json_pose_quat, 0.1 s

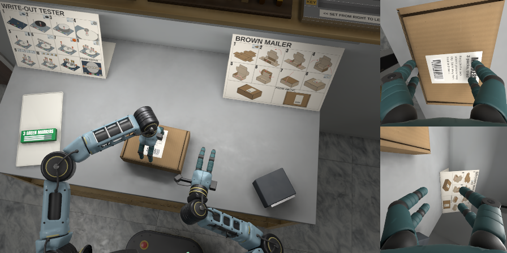R 488 -142 1000, 91 -4 -41, 41 -2 91, 57, tips 18 -37 131, 19 37 131, -19 37 131, -19 -37 131. L 523 78 926, -10 2 -99, 98 -15 -10, 102, tips 19 59 131, 19 -59 131, -19 -59 131, -19 59 131. Base. Camera 194 -157 2165, 33 8 -94, 18 -98 -2
{"right": {"position": [0.488, -0.142, 1.000], "rotation": [0.394, 0.607, 0.578, 0.377], "gripper": 0.057, "thumb": [0.018, -0.037, 0.131], "index": [0.019, 0.037, 0.131], "middle": [-0.019, 0.037, 0.131], "ring": [-0.019, -0.037, 0.131]}, "left": {"position": [0.523, 0.078, 0.926], "rotation": [0.039, -0.758, -0.650, 0.032], "gripper": 0.102, "thumb": [0.019, 0.059, 0.131], "index": [0.019, -0.059, 0.131], "middle": [-0.019, -0.059, 0.131], "ring": [-0.019, 0.059, 0.131]}, "base": [0.000, 0.000, 0.000]}

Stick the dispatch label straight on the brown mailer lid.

{"right": {"gripper": 0.058}, "left": {"position": [0.523, 0.077, 0.911], "index": [0.019, -0.060, 0.131]}}
